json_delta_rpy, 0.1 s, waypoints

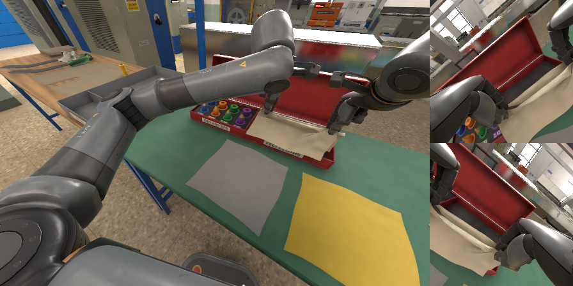R 507 -224 160, 0 0 -100, 95 -30 -1, 0, tips 18 39 123, 24 55 125, 6 55 124, -14 43 57. L 564 -50 163, -1 -1 -100, -96 28 1, 0, tips 16 -37 123, 24 -51 124, 6 -50 124, -14 -43 57. Base. Head 14 46. Camera 128 20 418, 68 17 -72, 25 -97 0

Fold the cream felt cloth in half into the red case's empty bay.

{"right": {"position": {"x": -0.1, "y": 0.0, "z": -15.9}, "rotation": {"roll": -0.3, "pitch": -0.2, "yaw": -0.2}, "thumb": {"thumb_x": 5.0, "thumb_y": 35.2, "thumb_z": -19.1}, "index": {"index_x": -2.0, "index_y": -20.9, "index_z": -10.0}, "middle": {"middle_x": 0.0, "middle_y": -17.6, "middle_z": -10.0}, "ring": {"ring_x": 0.2, "ring_y": -0.7, "ring_z": 0.1}}, "left": {"position": {"x": 0.8, "y": -0.6, "z": -16.4}, "rotation": {"roll": 0.2, "pitch": -0.4, "yaw": -0.1}, "thumb": {"thumb_x": 6.9, "thumb_y": -38.4, "thumb_z": -20.4}, "index": {"index_x": -1.8, "index_y": 18.3, "index_z": -9.3}, "middle": {"middle_x": 0.0, "middle_y": 17.2, "middle_z": -11.5}, "ring": {"ring_x": 0.1, "ring_y": 0.0, "ring_z": -0.1}}, "base": {"forward": -0.1, "left": 0.0, "turn_left": 0.0}, "head": {"pan": 0.4, "tilt": -0.3}}
